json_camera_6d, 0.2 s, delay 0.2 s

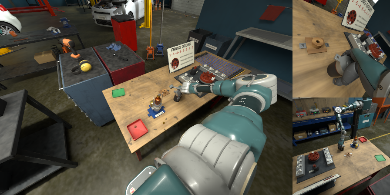R 283 -19 863, 0 63 78, 25 -75 61, 76, tips 15 1 124, 21 92 125, 4 93 125, -12 93 122, -28 94 107. Base. Head -38 50. Camera 1551, 0 -64 -77
{"arm": {"position": [0.283, -0.019, 0.863], "rotation": [-0.968, -0.195, 0.156, 0.250, -0.751, 0.611], "gripper": 0.076, "thumb": [0.015, 0.001, 0.124], "index": [0.021, 0.092, 0.125], "middle": [0.004, 0.093, 0.125], "ring": [-0.012, 0.093, 0.122], "little": [-0.028, 0.094, 0.107]}, "base": [0.000, 0.000, 0.000], "head": [-0.664, 0.874]}

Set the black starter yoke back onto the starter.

{"arm": {"position": [0.283, -0.019, 0.863], "rotation": [-0.968, -0.195, 0.156, 0.250, -0.751, 0.611], "gripper": 0.040, "thumb": [0.015, 0.017, 0.125], "index": [0.021, 0.076, 0.125], "middle": [0.004, 0.078, 0.125], "ring": [-0.012, 0.077, 0.122], "little": [-0.028, 0.080, 0.109]}, "base": [0.000, 0.000, 0.000], "head": [-0.661, 0.873]}
